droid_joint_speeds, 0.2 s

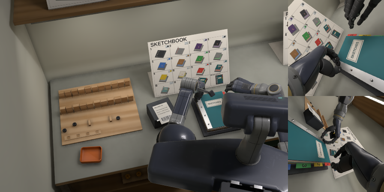R joints 2 49 -19 42 78 -61 -98, 659 27 97, 38 41 -83, 4 89 45, 9, tips 15 30 124, 15 64 126, 6 44 74, -10 40 66, -21 39 60. L joints 16 37 -24 72 19 -69 -7, 625 179 59, 0 0 -100, -97 25 0, 21, tips 17 -29 124, 24 -65 125, 7 -64 124, -10 -43 56, -22 -41 51. Torso joints 602. Base. Camera -494 141 1422, 61 18 -77, 23 -97 -4

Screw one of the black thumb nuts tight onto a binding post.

[0.00, 0.00, 0.00, -0.01, 0.00, 0.00, 0.00, 0.91, 0.000, 0.000, 0.000, 0.000, 0.000, 0.000, 0.000, 0.000, 0.000, 0.000, 0.000, 0.000, 0.000, 0.000, 0.000, -0.53, -0.05, 0.09, 0.06, -1.49, -0.31, 2.36, 0.78, 0.000, 0.000, 0.000, 0.000, 0.000, 0.000, 0.000, 0.000, 0.000, 0.001, 0.004, 0.009, 0.000, 0.000, 0.000, 0.000, 0.000, 0.000, 0.00]
